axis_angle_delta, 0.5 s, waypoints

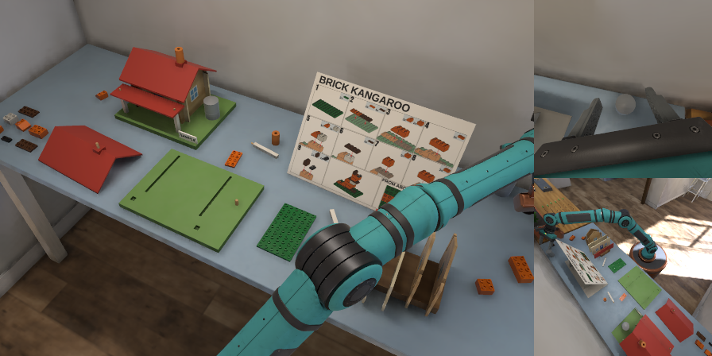R 1108 -322 143, 64 17 -75, 49 -84 23, 72. Base. Camera 51 -311 977, 54 41 -74, 60 -80 0

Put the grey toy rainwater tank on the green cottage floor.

position: 1.3 -0.7 -2.5; rotation: 0.36 0.21 -0.91 33.1
base: 0.0 0.0 0.0
